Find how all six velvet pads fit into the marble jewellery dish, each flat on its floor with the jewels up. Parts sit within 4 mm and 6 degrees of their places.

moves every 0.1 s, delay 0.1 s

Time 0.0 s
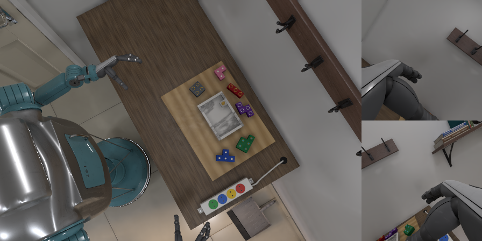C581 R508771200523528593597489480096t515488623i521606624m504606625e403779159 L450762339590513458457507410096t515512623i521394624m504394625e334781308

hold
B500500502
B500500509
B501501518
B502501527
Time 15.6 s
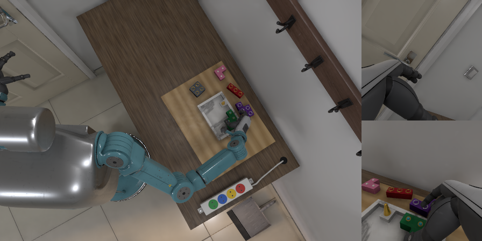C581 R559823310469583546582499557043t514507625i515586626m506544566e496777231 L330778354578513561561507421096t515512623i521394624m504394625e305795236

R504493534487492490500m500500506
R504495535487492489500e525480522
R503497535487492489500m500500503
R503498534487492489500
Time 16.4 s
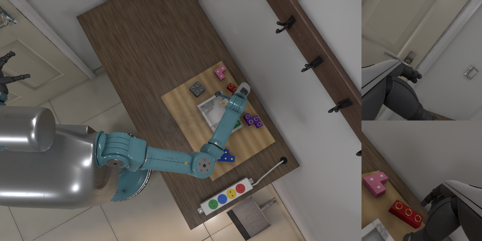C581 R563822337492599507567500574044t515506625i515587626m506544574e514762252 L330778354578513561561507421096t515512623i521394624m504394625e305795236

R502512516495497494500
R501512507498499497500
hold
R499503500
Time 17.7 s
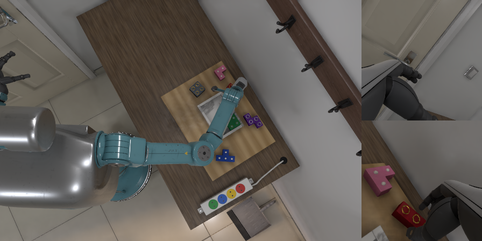C581 R564830343500600500564500577026t515519625i515575626m506544574e514764262 L330778354578513561561507421096t515512623i521394624m504394625e305795236

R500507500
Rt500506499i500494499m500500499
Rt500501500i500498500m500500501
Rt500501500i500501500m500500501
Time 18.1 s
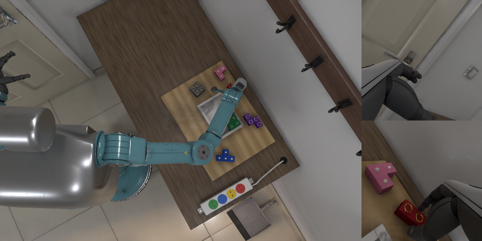C581 R564833343500600500564500577020t515522624i515570625m506544574e513766263 L330778354578513561561507421096t515512623i521394624m504394625e305795236

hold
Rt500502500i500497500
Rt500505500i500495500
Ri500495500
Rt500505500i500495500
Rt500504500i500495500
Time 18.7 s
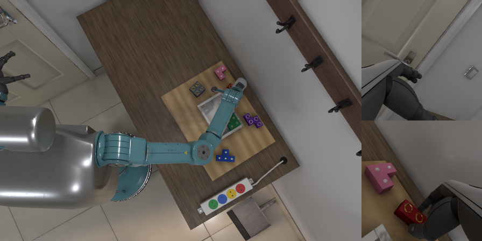C581 R564832343500600500564500577015t515525624i515568626m506544575e513766263 L330778354578513561561507421096t515512623i521394624m504394625e305795236

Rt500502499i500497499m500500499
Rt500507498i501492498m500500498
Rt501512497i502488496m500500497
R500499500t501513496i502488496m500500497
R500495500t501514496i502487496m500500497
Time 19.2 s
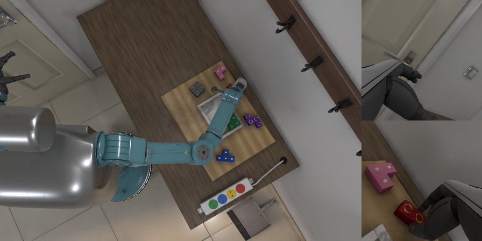C581 R564832343500600500564500577013t515526624i516565625m506544573e513766263 L330778354578513561561507421096t515512623i521394624m504394625e305795236

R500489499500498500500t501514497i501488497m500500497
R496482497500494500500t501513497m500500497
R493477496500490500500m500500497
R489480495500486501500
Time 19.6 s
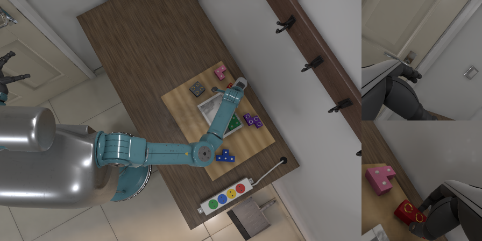C581 R563828342500600500561500579012t515528624i515565625m506544569e514763261 L330778354578513561561507421096t515512623i521394624m504394625e305795236

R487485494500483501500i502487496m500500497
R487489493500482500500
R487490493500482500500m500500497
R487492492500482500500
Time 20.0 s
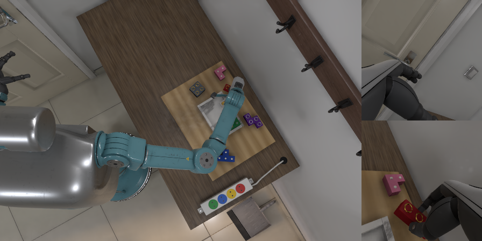C581 R558821340500600500541500591012t515527624i515565625m506544566e516758255 L330778354578513561561507421096t515512623i521394624m504394625e305795236

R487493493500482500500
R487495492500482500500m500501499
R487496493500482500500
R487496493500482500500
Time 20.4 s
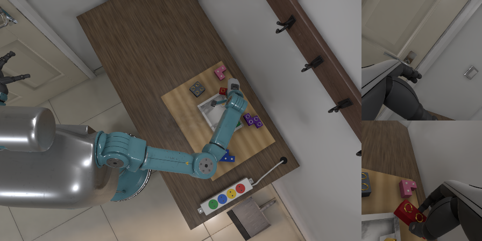C581 R552818336500600501516499599012t515527624i515565625m506544564e515758251 L330778354578513561561507421096t515512623i521394624m504394625e305795236

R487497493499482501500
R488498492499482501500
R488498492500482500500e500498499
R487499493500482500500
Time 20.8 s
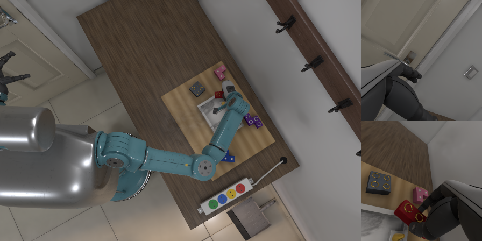C581 R547817333500600500489500599013t515527624i515565625m506545563e515759250 L330778354578513561561507421096t515512623i521394624m504394625e305795236

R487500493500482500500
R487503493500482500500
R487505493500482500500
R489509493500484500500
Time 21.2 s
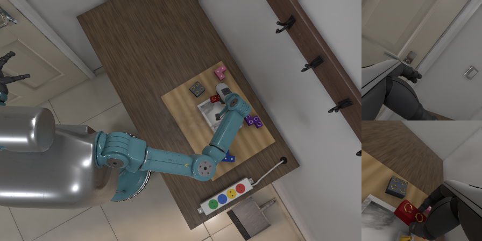C581 R541817330500600501463500593013t515527624i515565625m506545563e515759250 L330778354578513561561507421096t515512623i521394624m504394625e305795236

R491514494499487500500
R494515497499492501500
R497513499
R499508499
